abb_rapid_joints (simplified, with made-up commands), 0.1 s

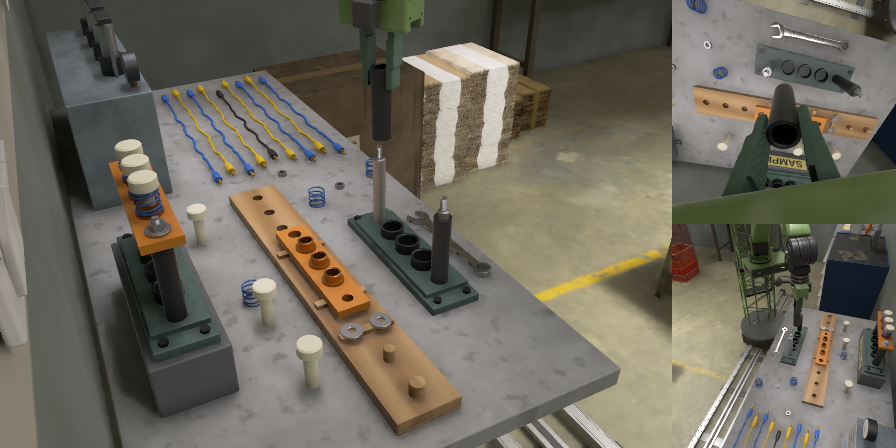R joints 11 39 85 0 57 -84, 922 -169 277, 0 0 -100, -96 30 0, 30. Torso joints 688. Base. Camera 660 679 600, 32 -79 -53, -94 -35 -4
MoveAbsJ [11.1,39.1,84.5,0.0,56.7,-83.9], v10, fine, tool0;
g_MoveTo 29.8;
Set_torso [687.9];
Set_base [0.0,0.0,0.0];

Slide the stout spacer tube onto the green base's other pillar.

MoveAbsJ [12.8,40.7,82.1,-0.1,57.2,-92.0], v300, fine, tool0;
g_MoveTo 20.9;
Set_base [-0.1,0.0,0.0];
